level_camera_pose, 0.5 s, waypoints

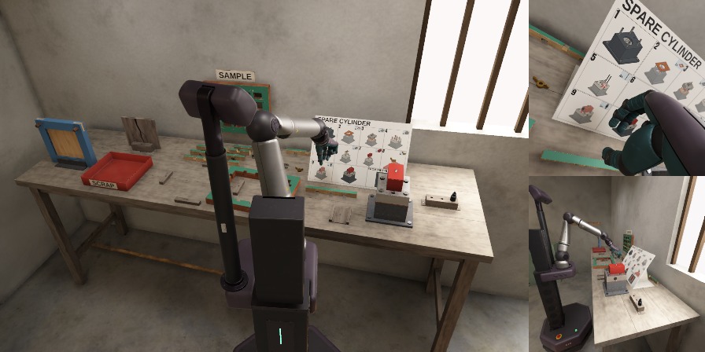R 203 894 1401, 1 100 -1, 53 0 85, 28, tips 15 25 125, 23 68 125, 6 69 125, -10 40 66, -22 39 60. Base. Camera 1055, -3 57 82, 100 5 0
R551723600501600499553500585028t500500500i500500500m500500500r500500500l500500500 B500500500

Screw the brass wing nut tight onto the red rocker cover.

R521741629500600500512500599028
